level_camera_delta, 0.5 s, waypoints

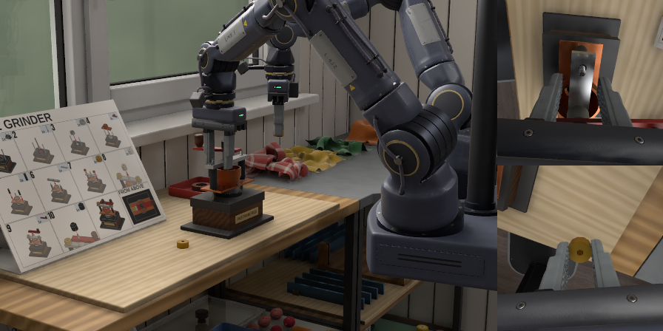R 70 320 1839, 0 100 0, 9 0 100, 22. L -64 359 1662, -1 100 -1, -83 -1 55, 37. Base. Camera 520, 0 22 98, 100 0 0

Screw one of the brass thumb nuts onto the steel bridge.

R484500481500490500478 L499478499500500500499 B500500500
